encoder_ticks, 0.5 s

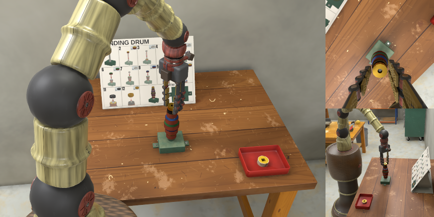R joints 18 14 30 88 0 48 -163, 584 -173 1010, 0 0 -100, -57 -82 0, 41. Torso joints 260. Camera -368 -258 1783, 76 10 -64, 13 -99 1
2247,2212,2392,3045,2050,2591,191,41,260

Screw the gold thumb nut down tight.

2248,2213,2392,3043,2051,2591,162,25,260
